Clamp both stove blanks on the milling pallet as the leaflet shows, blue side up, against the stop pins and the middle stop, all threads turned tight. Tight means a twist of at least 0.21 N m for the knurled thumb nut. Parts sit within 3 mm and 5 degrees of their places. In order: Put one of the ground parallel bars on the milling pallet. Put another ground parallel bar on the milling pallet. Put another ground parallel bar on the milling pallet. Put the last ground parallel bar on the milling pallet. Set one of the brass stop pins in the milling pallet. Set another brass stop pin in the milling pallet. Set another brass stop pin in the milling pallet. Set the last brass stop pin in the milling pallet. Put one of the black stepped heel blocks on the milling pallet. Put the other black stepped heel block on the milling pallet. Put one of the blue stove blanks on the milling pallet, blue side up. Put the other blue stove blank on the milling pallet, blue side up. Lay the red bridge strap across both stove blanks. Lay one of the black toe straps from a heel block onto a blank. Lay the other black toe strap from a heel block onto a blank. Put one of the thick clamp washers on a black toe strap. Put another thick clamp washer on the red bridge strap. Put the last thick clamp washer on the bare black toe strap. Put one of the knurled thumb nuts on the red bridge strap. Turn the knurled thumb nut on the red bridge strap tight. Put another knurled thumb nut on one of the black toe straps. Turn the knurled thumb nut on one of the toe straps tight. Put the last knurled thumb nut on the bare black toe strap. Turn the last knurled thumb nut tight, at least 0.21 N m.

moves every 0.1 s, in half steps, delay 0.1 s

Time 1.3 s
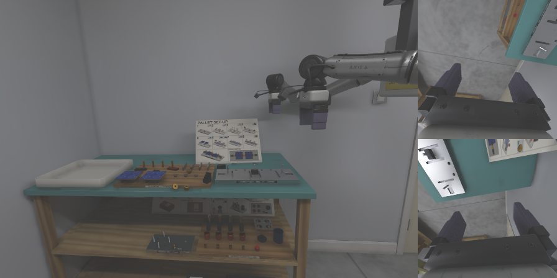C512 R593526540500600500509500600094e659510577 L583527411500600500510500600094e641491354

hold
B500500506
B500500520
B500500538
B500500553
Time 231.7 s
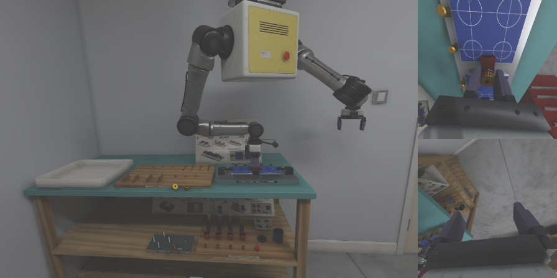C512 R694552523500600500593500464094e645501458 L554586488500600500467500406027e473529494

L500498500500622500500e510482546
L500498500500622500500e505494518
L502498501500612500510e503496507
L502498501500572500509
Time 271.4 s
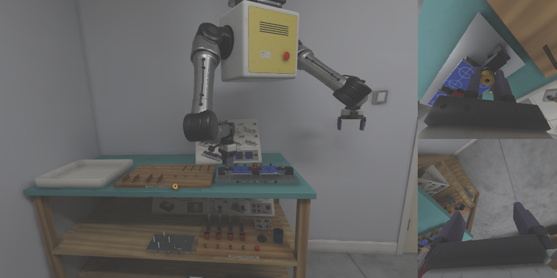C512 R694552523500600500593500464094e645501458 L520585491500600500465500594026e490524417

L501498498498626499500
L501498498500624500500e415498558
L501498498500626500500
L501498498498626499500
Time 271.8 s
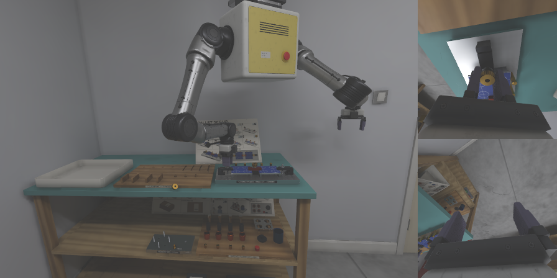C512 R694552523500600500593500464094e645501458 L520586491500600500551500586026e470525428

L501498498498626499500e437494566
L501500498498624499500
L501500498500626500500
L501500498500624500500e452490571
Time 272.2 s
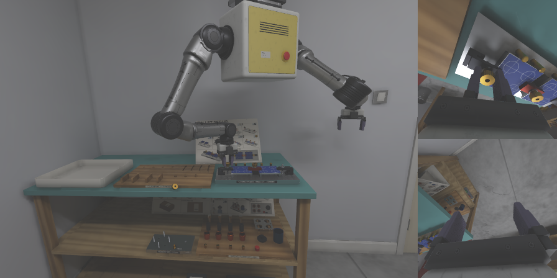C512 R694552523500600500593500464094e645501458 L520586491500600500599500513026e457524441

L501500498500624500500
L501500498498624499500
L501500498498626499500
L501500498500626500500e473484580
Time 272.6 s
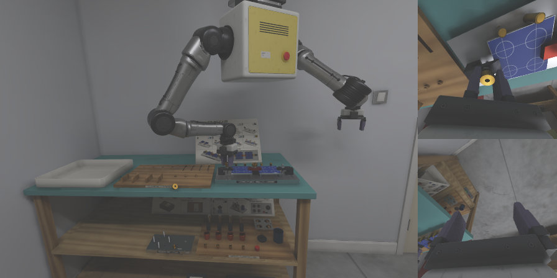C512 R694552523500600500593500464094e645501458 L519586491500600500573500432026e448522456

L501500498500626500500
L502500497500626500500
L502500497500624500500e486478589
L502500497498626499500
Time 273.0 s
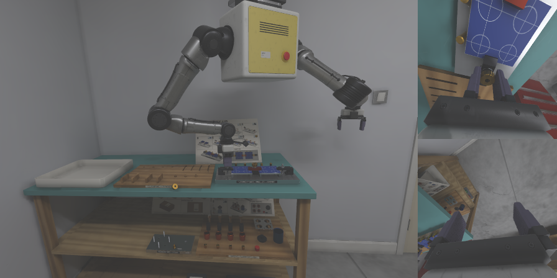C512 R694552523500600500593500464094e645501458 L519586491500600500492500400026e443518472

L502500497498626499500
L502500497500626500500
L502500497500624500500e511474584
L502500497498624499500e508486546
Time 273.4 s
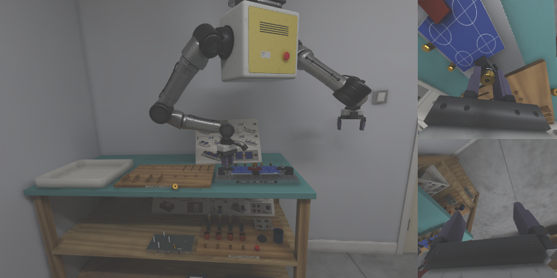C512 R694552523500600500593500464094e645501458 L519586491500600500418500443026e442513492

L501500496498616499510e503496517
L501500496500578500500
L501500496500532500500e502498504
hold
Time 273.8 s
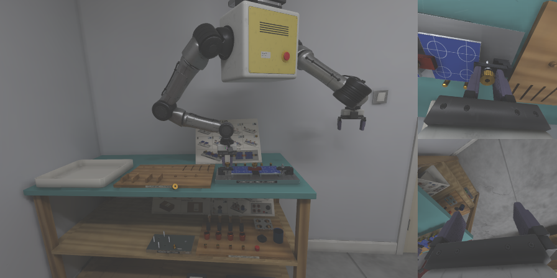C512 R694552523500600500593500464094e645501458 L520586491500600500401500516026e444510499

hold
hold
L502498504500494500500e498504489
L502498501500456500500e491522434
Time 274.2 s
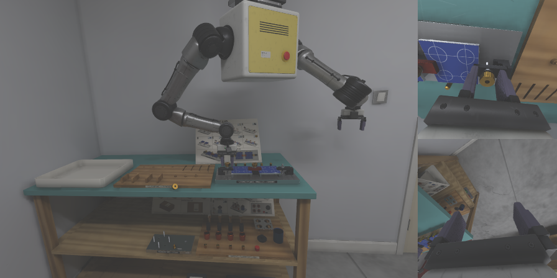C512 R694552523500600500593500464094e645501458 L519586491500600500402500519036e444510499

L500500500500412500500
L499502497500386500500
L501500503502382501500
L500500500500380500500
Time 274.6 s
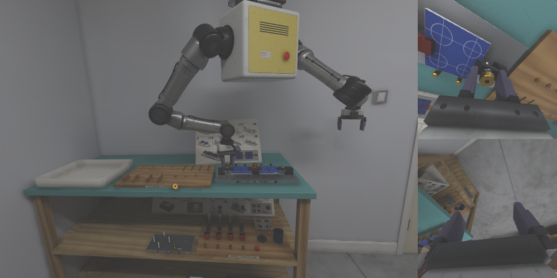C512 R694552522500600500593500464094e645501458 L520586491500600500405500469036e442515483

L498500499500380500500
L500500500500382500500
L502500501501382503500
L500500500501382503500
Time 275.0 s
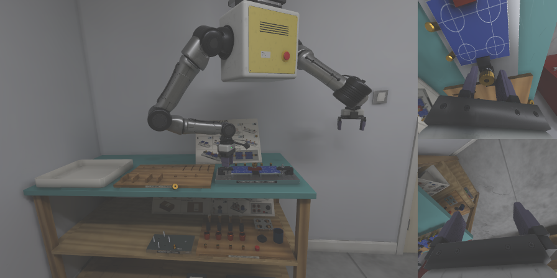C512 R694552523500600500593500464094e645501458 L520586491500600499460500408036e445519465

L500500500502382501500
L500500500500382500500
L500500500500382500500
L500500500502382501500e540510437
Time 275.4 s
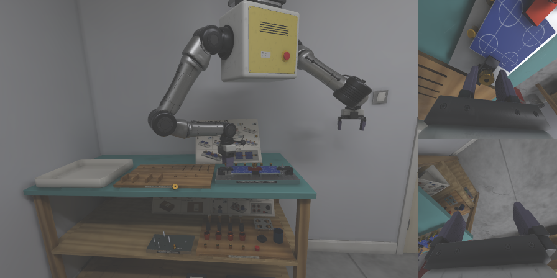C512 R694552523500600500593500464094e645501458 L520586491500600499542499409036e451523450

L500500500502382501500
L500500500500382500500
L502500501500380500500
L501500498501382503500
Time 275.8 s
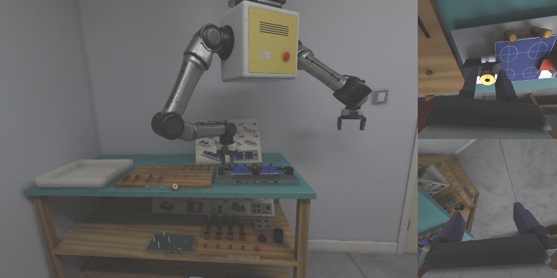C512 R694552523500600500593500464094e645501457 L520586491500600499596499471036e460524437

L500500500501382503500e566502445
L500500500500382500500
L501500503502382501500
L501500498500382500500
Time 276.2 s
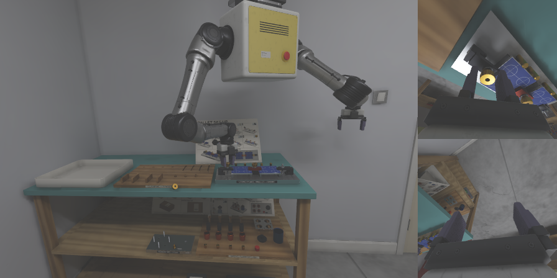C512 R694552523500600500593500464094e645501458 L519586491500600499585500553036e474525425

L501500498500382500500e595494455
L500500500502382501500
L501500503501382503500
L502500501499382502500e619484477
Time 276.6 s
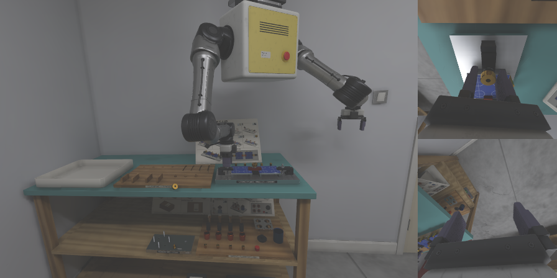C512 R694552523500600500593500464094e645501458 L519586491500600500517500598036e494524415

L502500501500386500463
L500500500502410501500e593482495
L500500500501442503500
L499498502501472503500
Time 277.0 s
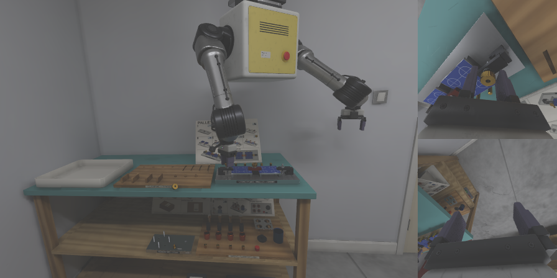C512 R695552523500600500593500464094e645501458 L520586491501600499443501582036e517520412

L502498501500490500500
hold
L503500499
hold
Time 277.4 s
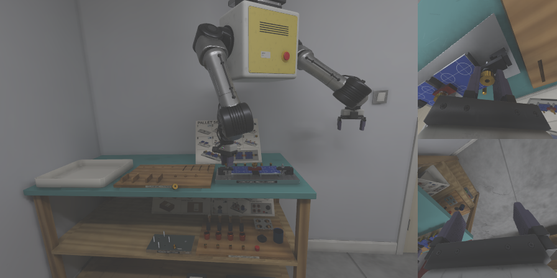C512 R694552523500600500593500464094e645501457 L519586491500600500433500574027e521519412

hold
L503500499501550498500e443512498
L504500501501600498500
L504500501501626498500e364522512
L504500501501628498500
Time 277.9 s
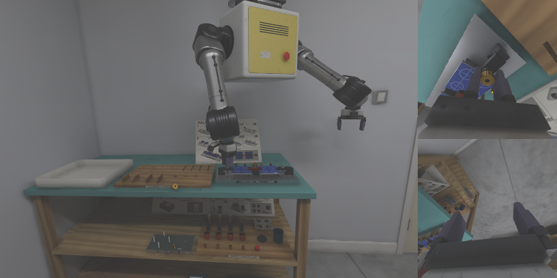C512 R694552523500600500593500464094e645501458 L519586491500600500471500596026e511522412

L504500501501626498500
L504500501500626500500e384512543
L504500498500626500500
L504500498501626498500
